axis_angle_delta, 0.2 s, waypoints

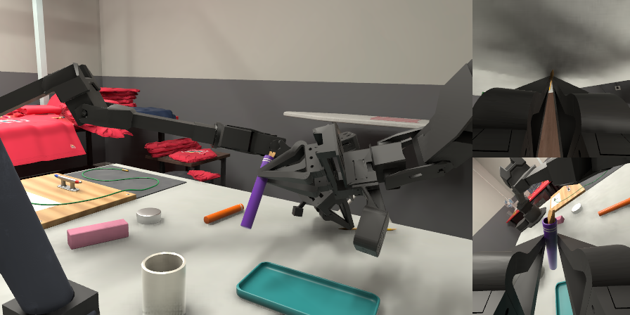R 293 -42 135, -17 95 -27, 82 -2 -57, 14. L 501 -123 15, 39 -62 -68, 85 52 1, 3. Camera -141 -219 256, 87 45 -20, 47 -88 3

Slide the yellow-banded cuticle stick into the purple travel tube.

right position: 0.0 0.0 0.0; rotation: 0.55 -0.69 0.46 0.1; gripper: 1.0
left position: -0.4 1.1 0.0; rotation: 0.21 -0.22 0.95 1.0; gripper: 0.0
